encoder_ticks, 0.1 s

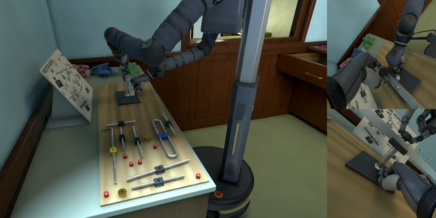R joints 16 -3 -55 67 -12 -24 28, 473 164 791, 26 24 -94, 71 60 35, 0, tips 34 67 99, 20 42 63, 5 40 64, -10 37 58, -22 37 55. L joints 26 46 -34 99 77 -69 -45, 483 215 946, 0 2 -100, -31 95 2, 12, tips 15 -29 124, 15 -68 125, 7 -44 63, -10 -41 57, -22 -41 52. Torso joints 825. Base. Camera -166 1140 1298, 37 -80 -46, -91 -42 -1
2227,2013,1426,2815,1916,1777,2367,0,34,67,99,20,42,63,5,40,64,-10,37,58,-22,37,55,2349,2576,1661,3176,2921,1261,1533,12,15,-29,124,15,-68,125,7,-44,63,-10,-41,57,-22,-41,52,825,0,0,2048

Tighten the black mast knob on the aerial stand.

2223,2002,1435,2782,1892,1790,2370,0,33,60,105,20,42,64,5,40,64,-10,37,58,-22,37,55,2438,2526,1620,3050,3032,1108,1243,0,16,-38,121,16,-57,122,7,-44,63,-10,-41,57,-21,-42,51,825,0,0,2048
